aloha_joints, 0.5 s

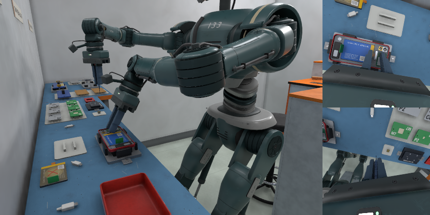R joints 100 55 -91 106 -82 96 -156, 443 -254 157, -1 0 -100, 45 -89 0, 9. L joints 79 16 -92 108 -132 89 93, 460 -4 47, 50 0 -87, 1 -100 1, 22. Torso joints 376. Base. Camera 592 629 290, -42 -86 -28, -90 44 -2
[1.375, 0.284, -1.608, 1.882, -2.296, 1.559, 1.624, 0.20, 1.742, 0.964, -1.583, 1.842, -1.436, 1.674, -2.728, 0.08, 0.376, 0.000, 0.000, 0.000]

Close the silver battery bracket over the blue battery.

[1.401, 0.285, -1.579, 1.894, -2.261, 1.586, 1.614, 0.23, 1.742, 0.964, -1.583, 1.842, -1.436, 1.674, -2.727, 0.00, 0.376, 0.000, 0.000, 0.000]
